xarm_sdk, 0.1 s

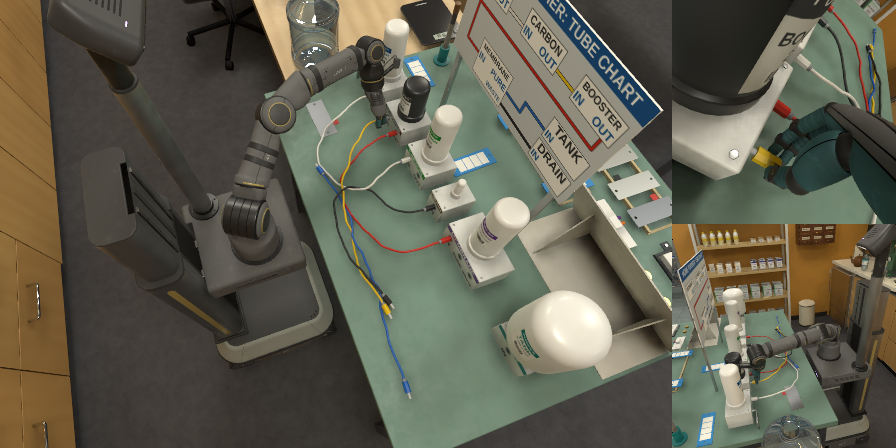R 516 220 47, 12 18 -98, -17 -97 -20, 8, tips 12 30 104, 20 50 105, 5 51 105. Base. Camera 124 -493 1043, 14 39 -91, 94 -34 0
arm.set_servo_cartesian([516.2, 220.0, 46.7, -168.5, -4.7, -11.0])
arm.set_gripper_position(88)
arm.move_thumb(11.6, 29.7, 104.1)
arm.move_index(20.1, 50.3, 105.4)
arm.move_middle(5.4, 50.9, 105.4)
base.move(0.0, 0.0, 0.0)

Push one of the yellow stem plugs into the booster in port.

arm.set_servo_cartesian([522.1, 221.1, 47.3, -168.2, -4.9, -11.0])
arm.set_gripper_position(0)
arm.move_thumb(14.1, 45.8, 98.6)
arm.move_index(18.2, 40.7, 102.3)
arm.move_middle(4.8, 41.5, 101.4)
base.move(0.1, 0.0, 0.0)
